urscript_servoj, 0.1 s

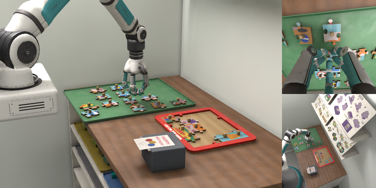R joints -32 47 88 0 44 -90, 565 319 825, 0 -1 -100, -53 85 -1, 24, tips 0 -20 146, 19 -6 146, 11 16 146, -12 16 147, -19 -6 146. Torso joints 662. Base. Camera -9 -1254 1423, 33 88 -34, 93 -36 0
servoj([-0.5634, 0.8244, 1.5432, -0.0063, 0.7752, -1.5668])
rq_move(217)
set_thumb([0.000, -0.020, 0.146])
set_index([0.019, -0.006, 0.146])
set_middle([0.011, 0.016, 0.146])
set_ring([-0.012, 0.016, 0.147])
set_little([-0.019, -0.006, 0.146])
set_torso([0.662])
set_base([0.000, 0.000, 0.0000])

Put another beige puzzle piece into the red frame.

servoj([-0.6139, 0.8510, 1.5151, -0.0007, 0.7746, -1.5102])
set_middle([0.012, 0.016, 0.146])
set_ring([-0.011, 0.016, 0.147])
set_little([-0.020, -0.006, 0.147])
